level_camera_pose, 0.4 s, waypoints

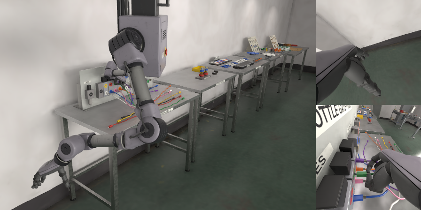R -304 611 2031, -27 90 33, 86 7 51, 0, tips 13 37 108, 21 54 111, 5 45 63, -12 43 57, -28 40 52. L -416 700 891, 0 100 0, 99 0 -14, 96, tips 15 12 123, 26 -105 124, 5 -106 125, -16 -106 122, -40 -102 103. Base. Camera 764, 1 36 93, 100 -2 0
R424653758473590533586507551000t500500500i500500500m500500500r500500500l500500500 L396675473500600500599500486096t500500500i500500500m500500500r500500500l500500500 B500500500

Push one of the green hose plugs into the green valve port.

R420651760472590534586507551000t503511495i499486491 L397675472500600500599500486096
